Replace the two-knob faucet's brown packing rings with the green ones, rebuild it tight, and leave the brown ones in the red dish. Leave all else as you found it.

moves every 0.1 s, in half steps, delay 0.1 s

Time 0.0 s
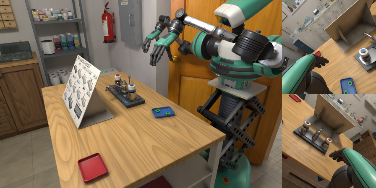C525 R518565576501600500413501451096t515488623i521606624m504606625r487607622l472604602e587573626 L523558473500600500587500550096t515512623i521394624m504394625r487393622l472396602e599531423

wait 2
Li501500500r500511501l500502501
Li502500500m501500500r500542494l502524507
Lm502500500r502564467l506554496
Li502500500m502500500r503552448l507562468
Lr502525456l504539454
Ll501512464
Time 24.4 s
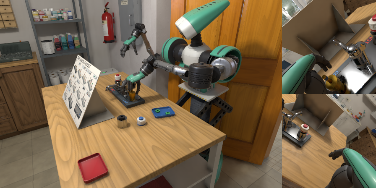C525 R475578599501600500413501450096t515488623i524605624m506606625r490540566l479539560e528601638 L480609494480598496595520524066t514496624i524415626m506415626r490459561l478460555e560562429

L498496498497520508500r500501503l500500502
L500498500498508502500
Lt500499500r500500502
Lr500500502l500501501
L500500500
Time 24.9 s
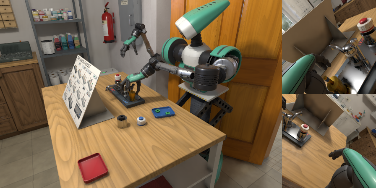C525 R475578599501600500413501451096t515488623i524605624m506606625r490540566l479539560e528601638 L479608494474597497596526507070t515496624i524411626m506411626r491461565l479460559e564563425

L494500499502498500500r500499501
L486500502504498500500
L478500515
L471500526t501496501
L459500523t502493501
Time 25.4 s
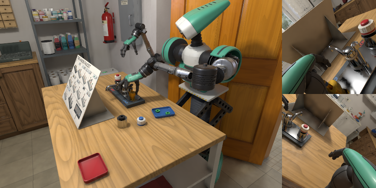C525 R475578599501600500413501450096t515488623i524605624m506606625r490540566l479539560e528600638 L476608496475597499596525508076t514503624i524411626m506411626r491460566l478461560e562563427

L448500506t501490501
L451500478t498488501
L464498454t496490500
L499498446t495494500
L530500452t494498500
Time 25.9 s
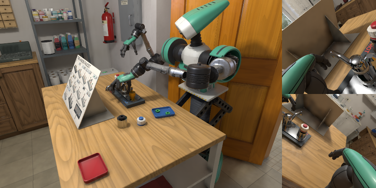C525 R475578600501600500413501451096t515488623i524605624m506606625r490540566l479539560e528601638 L466608493475597499596525509064t518490625i524411626m506411626r491460566l478461560e557563431

L548500478t496503500
L549500504t497507500
L540500527t500510500
L525500541t503511500
L502498548t508510500
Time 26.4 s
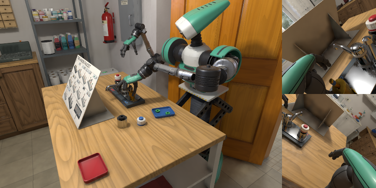C525 R475578599501600500413501450096t515488623i524605624m506606625r490540566l479539560e528601638 L476608491474597498596526508065t505492624i524411626m506411626r491460566l478461560e564563425

L481498545t512505500
L461498531t515497501
L447500511t512492501
L449500480t504491500
L464498456t500493500
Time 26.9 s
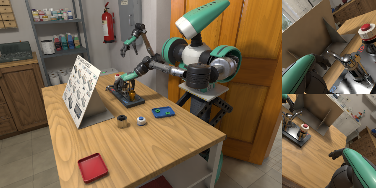C525 R475578600501600500413501451096t515488623i524605624m506606625r490540566l479539560e528600638 L469608498475597499596525508073t521500624i524411626m506411626r491460566l478461560e557563431

L498496448t497495500
L528498452t493497501
L547500476t491503500
L553502504t491510500
L544502527t496515500
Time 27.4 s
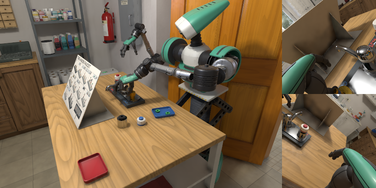C525 R475578599501600500413501450096t515488623i524605624m506606625r490540566l479539560e528601638 L472607488474597499596526509057t514483624i524411626m506411626r491460566l478461560e563563426

L527500543t501516500
L504500548t506512500
L481498545t510506500
L461498529t512499501
L447500511t510494501
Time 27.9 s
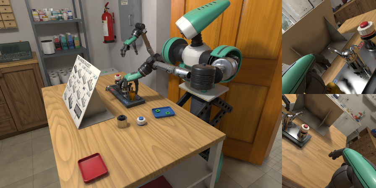C525 R475578599501600500413501450096t515488623i524605624m506606625r490540566l479539560e528600638 L475607498475597499596525508080t513506623i524411626m506411626r491460566l478461560e560563428

L449500480t504491501
L464500456t499492501
L500498448t496493501
L530500452t492497500
L547500474t489504499
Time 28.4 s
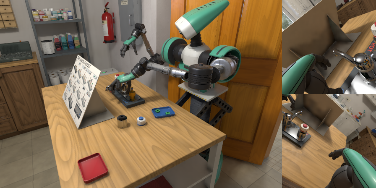C525 R474578600501600500413501451096t515488623i524605624m506606625r490540566l479539560e528600638 L467607491474597499596526509061t524487625i524411626m506411626r491460566l478461560e559563429

L553502502t490511499
L544502527t495515499
L527500543t500513499
L502498548t505510500
L481498545t509505501
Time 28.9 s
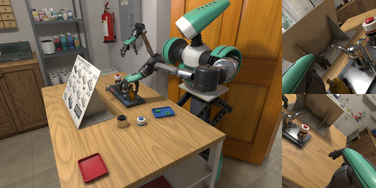C525 R475578599501600500413501450096t515488623i524605624m506606625r490540566l479539560e528601638 L477607493474597499596526508073t506499623i524411626m506411626r491460566l478461560e564563425

L461498529t511499501
L447500509t511493501
L449500480t504490501
L464500456t499491501
L497498446t495492500
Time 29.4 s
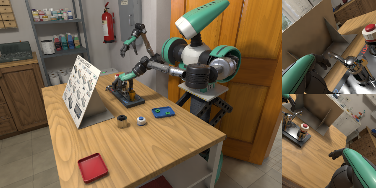C525 R475578600501600500413501451096t515488623i524605624m506606625r490540566l479539560e528601638 L466607495475597499596525508071t524497624i524411626m506411626r491460566l478461560e557563431

L528500450t492496500
L547500474t490502500
L553502504t492509500
L544502529t497512500
L525500543t501512499
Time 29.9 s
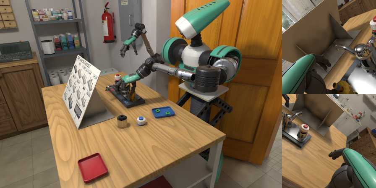C525 R475578599501600500413501450096t515488623i524605624m506606625r490540566l479539560e528601638 L475607489474597499596526509063t509489624i524411626m506411626r491460566l478461560e564563425

L502498548t506509500
L481498545t510504500
L461498529t513498501
L447500509t512493501
L449500480t504491501
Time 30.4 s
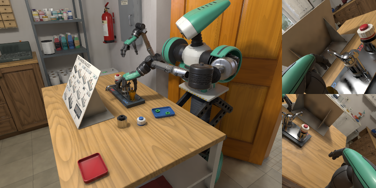C525 R475578600501600500413501451096t515488623i524605624m506606625r490540566l479539560e528600638 L472607499475597499596525508078t518504623i524411626m506411626r491460566l478461560e559563430

L464500456t500492501
L497500446t496494501
L528500450t492497500
L547502476t491503500
L553502506t493509499
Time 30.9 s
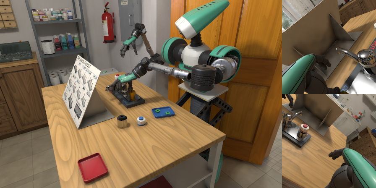C525 R474578599501600500413501450096t515488623i524605624m506606625r490540566l479539560e528601638 L469606488474597499596526509060t517486625i524411626m506411626r491460566l478461560e561563427

L548500528t498510499
L535498540t502509499
L518498530t505505500
hold
Lt503499501
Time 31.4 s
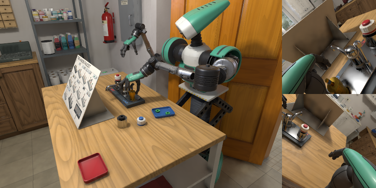C525 R475578600501600500413501451096t515488623i524605624m506606625r490540566l479539560e528600638 L478606494474597499596526508073t513499624i524411626m506411626r491460566l478461560e564563425

Lt501497501
L502500500500504498500t501495501i500502500m500503500
L506504501497518492500t500498501i500508500m500508500
L512510501496532486500t500498500i499500500m500500499e519488488
L516512500498538484500t500492500i500502500m500502499r499500499l501500499
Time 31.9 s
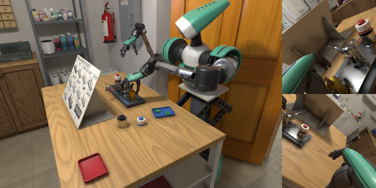C525 R475578600501600500413501451096t515488623i524605624m506606625r490540566l479539560e528600638 L479607494478598499598522499066t515496625i524415626m506416626r491460566l478461560e564563425

L514510500498540484500t501485499i499504500m500504499r500500497l501500497
L508506501496540482500t500501500i500501500m500502500r499500500l501500500
L500502502496540482500t499500500i500504500m500505501r500500501l500500501
L498498502498540484500t499501500i501500500m500500501
L498498500498538486500t500491500i500503500m500503500r500499500l500500499
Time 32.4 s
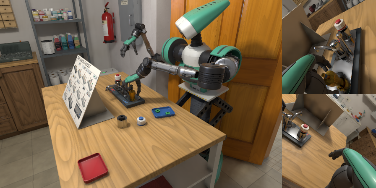C525 R475578599501600500413501451096t515488623i524605624m506606625r490540566l479539560e528600638 L482609495494600501593506463058t515491625i523417626m506419626r490460566l479461560e567561423

L500498498499526490500t500499500m500502500r500500501l500499500
L500500500t500496500i500507500m500508500
Lt500493500i500512500m500511500l500500501
Lt500489500m500506500
Lt500495500m500505500r500500499
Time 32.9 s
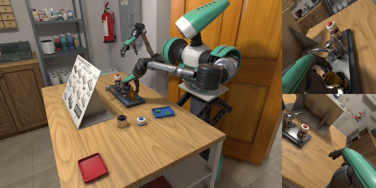C525 R475578599501600500413501451096t515488623i524605624m506606625r490540566l479539560e528600638 L482609494500600501586500449039t515482625i524427626m506428626r490460567l478461560e565561424

L500500500500502500500t500500499
Lt501495499i500504499m500504499l501500499
Lt501487497i499507498m500506497r500500497l501500497
L500498500500494500500t501482496i499508498m500508497
L502498500500464500500r500500497l501500497
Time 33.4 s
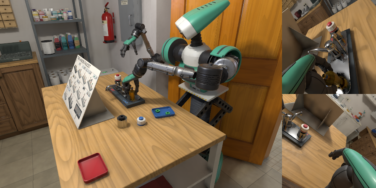C525 R475578599501600500413501451096t515488623i524605624m506606625r490540566l479539560e528600638 L482610494500600501586500449032t515479624i524431625m506432625r490460564l479461558e565562424

L502500500498432500500t501483496i499509498m500507498r500500497l501500497
L500500500498418500500m499508498r500500497
L498498500500416500500r500500497l500500498
L500498500500416500500r500500497l500500498
L500500500500416498500
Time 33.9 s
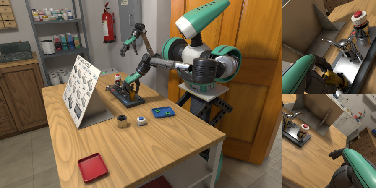C525 R475578599501600500413501451096t515488623i524605624m506606625r490540566l479539560e528600638 L482609494500600501599500511031t515478624i524432625m506432625r490460560l479461554e562556428

L500500500500416498500r500499498l500499498
L500500502498422498500
L500500502498450498500
Lr500499499l500499499
hold
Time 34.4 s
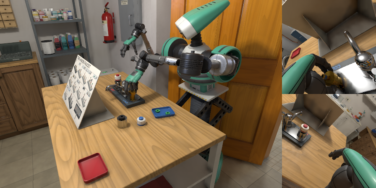C525 R475578600501600500413501450096t515488623i524605624m506606625r490540566l479539560e528600638 L482609494500600501575500566031t514478624i523432625m506432625r490460558l479460552e551553440

hold
L500498500r499499499l500499499
L500494500
L500490500
L500488500r500498499
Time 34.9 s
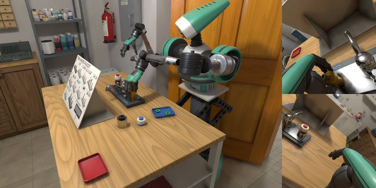C525 R475578599501600500413501451096t515488623i524605624m506606625r490540566l479539560e528600638 L482608494500600501575499566031t514478624i523432625m506432625r490458556l478458551e551552441

L500490500
hold
hold
hold
L500478500
L500454500
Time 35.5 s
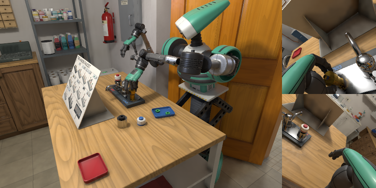C525 R475578599501600500413501451096t515488623i524605624m506606625r490540566l479539560e528600638 L482607494500600501575499566031t514478624i523432625m506432625r490457556l478458551e551552441

L499430494
L500422484500502500500
L501450460500518500500
L502490435500536500500
L503522425500540500500
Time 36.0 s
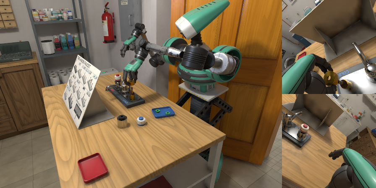C525 R475578600501600500413501451096t515488623i524605624m506606625r490540566l479539560e528600638 L482592490500600500579500562031t514478624i523432625m506432625r490457556l478458551e555546438

L503540425500538500500
L502552431500536502500
L500560436500534502500
L500564436500532500500
L501566439500532500500
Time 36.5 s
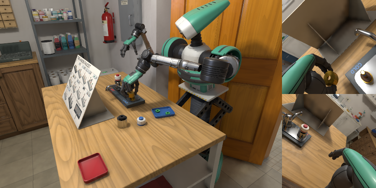C525 R475578599501600500413501450096t515488623i524605624m506606625r490540566l479539560e528601638 L482603471500600500595500530031t514478624i523432625m506432625r490457556l478458551e571556421

L502568447500526500500
L501570460500518500500
L499558478
L501544494500502502500
L500522500
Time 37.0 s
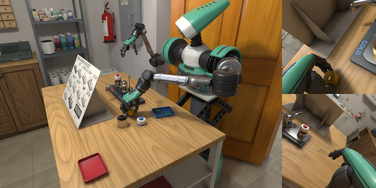C525 R475578599501600500413501451096t515488623i524605624m506606625r490540566l479539560e528600638 L482622458501600500599499510031t514478624i523432625m506432625r490457556l478458551e579565416

hold
hold
hold
Lt502487498i499507499m500505498
L500500500t501496499i500502499m500502499
Lt500501500i500499500m500499500
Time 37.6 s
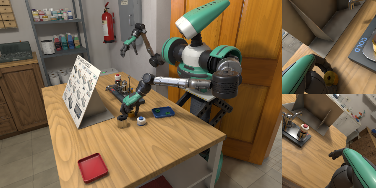C525 R475578599501600500413501450096t515488623i524605624m506606625r490540566l479539560e528600638 L482624458500600501599500510031t515478624i523432625m506432625r490457556l478458551e579567415

L500498502t500501500i500499500m500499500
L502492502t500502500i500498500m500498500
L502486500t500502500i500498500m500498500
L500472500500500500500t500505500i500493500m500493500r500501501l500501501
L500458502t500508500i500490500m500489500r500501502e498474502
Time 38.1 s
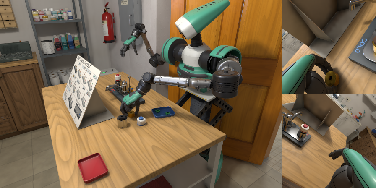C525 R475578599501600500413501451096t515488623i524605624m506606625r490540566l479539560e528600638 L482622458500600501599500510037t515481624i524429625m506429625r490457556l478458551e579566415

L500440516500502500500t500506500r500502506l501502505
L500428532500506500500r500501504l501501504
L500428550500512500500r500502507l500500505
L500434564500516498500r500501505l500501504
L501438572500518498500l501501504
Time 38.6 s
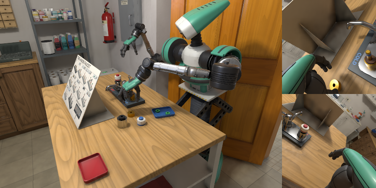C525 R475578599501600500413501451096t515488623i524605624m506606625r490540566l479539560e528600638 L482605467500600500600500504053t515488624i524419625m506419625r490460563l478460556e577559417

L499442577500518500500r500500502
L500452581502518500500
L500464583502518500500m501500500
L499492575500516500500
L499518561500514500500
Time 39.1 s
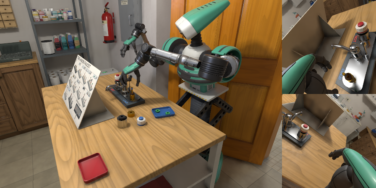C525 R475578599501600500413501451096t515488623i524605624m506606625r490540566l479539560e528600638 L482593488500600501599500487054t515488624i524419625m506419625r490460566l479461559e568552424

L500534534
L501536510
L502524500
hold
hold
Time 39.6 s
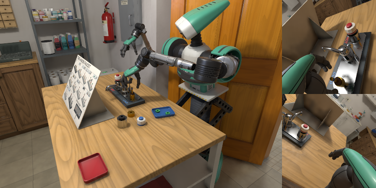C525 R475578599501600500413501450096t515488623i524605624m506606625r490540566l479539560e528600638 L482600494501600501598499482054t515488624i524419625m507419625r490460566l479461559e564555426

hold
L500520498t500494500i500505500m500505500
L500542498t500492500i500508500m500508500
L500548498t500488500i500512500m500512500
L498542500t500489500i500512500m500512500
L500526500500502500500t500490500i500512500m500512500
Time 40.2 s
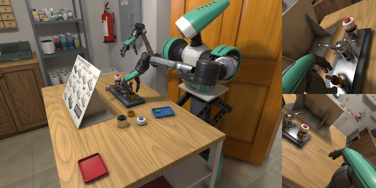C525 R475578599501600500413501451096t515488623i524605624m506606625r490540566l479539560e528601638 L482607494501600501598500483039t515481624i524427625m507427625r490460566l479461559e564558426

Lt500491500i500505500m500505500
L500500500500502502500t500501500i500505500m500505500
L500500500t501498499i499502499m499500499
Lt501495498i499503499m499502499r500500497l500500498
hold
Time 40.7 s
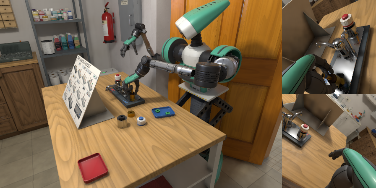C525 R475578599501600500413501451096t515488623i524605624m506606625r490540566l479539560e528600638 L482610494500600501598500481022t515474624i524436626m506437625r490460566l479461559e564560425

L502496500t501493499i500504499m500503499r500500497l500500497
L502478500r500500497l501500497e502480502
L500456500t500494499i500504499r500500497e500476504
L500428500t500493499i499504499m500504499r500500497l501499498e504466503
L499414494i499504499r500500497l500499498e506464503
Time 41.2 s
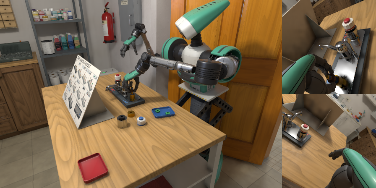C525 R475578599501600500413501451096t515488623i524605624m506606625r490540566l479539560e528600638 L482604494500600501598500481018t515472624i524438625m506438624r490460561l479461555e564557426

L497430462500492500500l500500498
L495460426500482498500t500492498i500505499r500499498l500500498
L492484406500476500500t500495499i500503500m500502500l500499499
L492500400500476500500
L492506400500476500500i499503499m500503499r499498500
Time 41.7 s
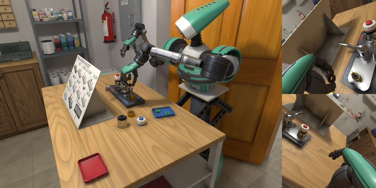C525 R475578599501600500413501450096t515488623i524605624m506606625r490540566l479539560e528601638 L481591478500600501600500495018t515471624i524438626m506438625r491459558l479460552e570552423

L492506402498476500500r499499500
L490508402498476500500
L488510403498476500500
L484510401498476500500
L482512401498476502500
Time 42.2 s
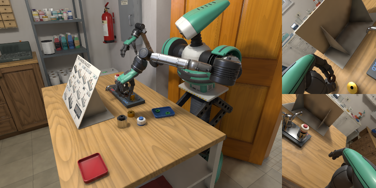C525 R475578599501600500413501451096t515488623i524605624m506606625r490540566l479539560e528601638 L477593451500600500598500517018t515472624i524438625m506439625r490458558l479459553e578554417

L482514403497478506500
L480516404493482511500
L478516404494484513500t500494498e509506495
L476518406494482513500t500493498i500504499m500504498
L474520406492482513500t500492498r500499499l500499499
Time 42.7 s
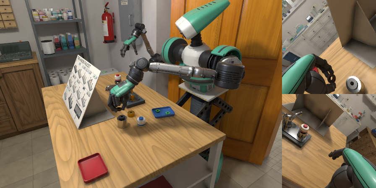C525 R475578599501600500413501451096t515488623i524605624m506606625r490540566l479539560e528600638 L471598424493600496593508535018t515472624i524438625m506439625r490458558l479459553e581557416

L472524407492484513500r500499498
L472522407492484513500
L471522409494484513500l500500499
L471522409494484515500
L471522409492482515500
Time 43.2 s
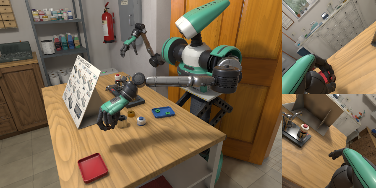C525 R475578599501600500413501451096t515488623i524605624m506606625r490540566l479539560e528600638 L463604398483598488585521548018t515472624i524438625m506439625r490457556l478458551e578562416

L471522409492482513500
L469522409492484513500
L471522413494484513500
L474518423494486513500
L479512442495490509500
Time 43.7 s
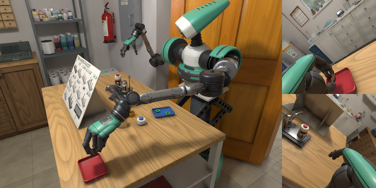C525 R475578599501600500413501451096t515488623i524605624m506606625r490540566l479539560e528600638 L455610373474594479574533559018t515472624i524438625m506439625r490457556l478458551e568568422

L485508464497492506500
L492504483
Lt501493498i499503499m500503499
Lt501495499i499502499r500500501l501500501
L498498502498500500500
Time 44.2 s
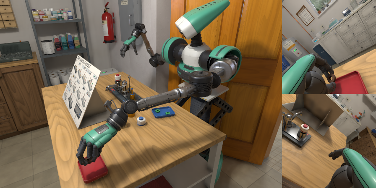C525 R475578599501600500413501450096t515488623i524605624m506606625r490540566l479539560e528600638 L452612366472593476570537561018t515472624i524438625m506439625r490457556l478458551e560571429

Ll501501502
Lr500500501
L502500500
L506508499504500498500
L510520501505498495500
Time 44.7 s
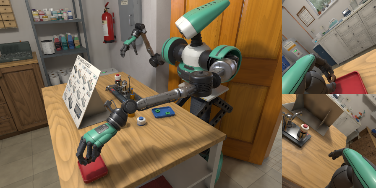C525 R475578599501600500413501451096t515488623i524605624m506606625r490540566l479539560e528600638 L452612366472593475570538561018t515472624i524438625m506439625r490458558l479459553e560571428

L510532503505498495500
L510540501503500496500
L506536499
L502528500
L500514500
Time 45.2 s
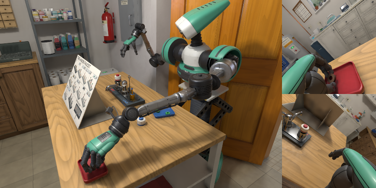C525 R475578599501600500413501451096t515488623i524605624m506606625r490540566l479539560e528600638 L454621366475594478571533563018t515472624i524438625m506439625r490458558l479459553e560574429

hold
L500504500t500494499i500503500
Lt500493499i500504500m500504499
R500500496t500503501i500494501m500497500 Lt500495499i500503499m500503499r500500499l500500499
R494502481t500508501i500489501m500492500e503490508 L500502500t500499499i499501499m500501499r500500499l500500499
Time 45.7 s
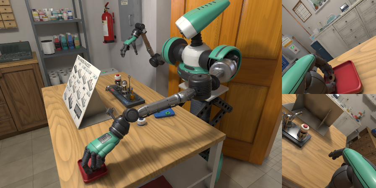C525 R475578599501600500413501451096t515488623i524605624m506606625r490540566l479539560e528600638 L454621367475594478571533563018t515471624i524438626m506439625r490458558l479459553e560574429

R489506461500502500500t500512501i500486501m500488500e506478515 L500500498t500501500i499499500m500500499r500500501l500500501
R482510438t500511501i500488500m500488500e507462521 L500498498t500502500i500499500m500499500r500500501l500500501
R478514418t500511500i500489500m500488500e492452515 L500496500t500503500i500498500m500498500
R474516404500502500500t500511500i500496500m500489500e475448509 L500492500t500503500i500497499m500498500
R473518398t500504500i500496500m500495500e464442504 L500486500t500504500i500496500m500496500
